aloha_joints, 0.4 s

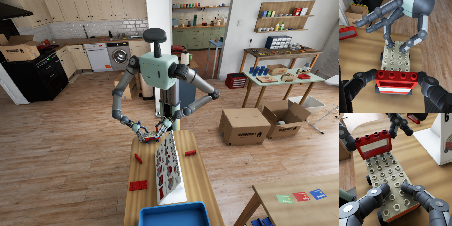R joints 34 27 -59 84 -64 6 103, 389 55 893, -27 78 -57, 94 34 1, 15, tips 0 -17 145, 23 102 130, 0 15 147, -23 102 130. L joints -40 49 -15 130 -16 -15 113, 325 131 927, 54 -62 -57, -75 -66 1, 57, tips 0 41 145, 23 -89 140, 0 -34 146, -23 -79 145. Torso joints 874. Base. Camera 1130 754 1883, -68 -41 -61, -50 86 -3
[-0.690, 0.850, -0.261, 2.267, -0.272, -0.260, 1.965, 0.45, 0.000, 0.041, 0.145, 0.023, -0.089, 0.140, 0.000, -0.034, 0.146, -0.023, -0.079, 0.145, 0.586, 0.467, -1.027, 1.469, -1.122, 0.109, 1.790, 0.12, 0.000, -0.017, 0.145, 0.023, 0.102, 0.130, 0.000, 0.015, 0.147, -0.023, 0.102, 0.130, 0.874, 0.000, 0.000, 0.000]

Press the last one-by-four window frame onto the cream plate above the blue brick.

[-0.687, 0.848, -0.263, 2.263, -0.273, -0.259, 1.964, 0.33, 0.000, 0.010, 0.137, 0.023, -0.089, 0.140, 0.000, 0.008, 0.129, -0.023, -0.079, 0.145, 0.585, 0.466, -1.029, 1.467, -1.120, 0.105, 1.788, 0.13, 0.000, -0.017, 0.145, 0.023, 0.103, 0.129, 0.000, 0.016, 0.147, -0.023, 0.103, 0.129, 0.874, 0.000, 0.000, 0.000]
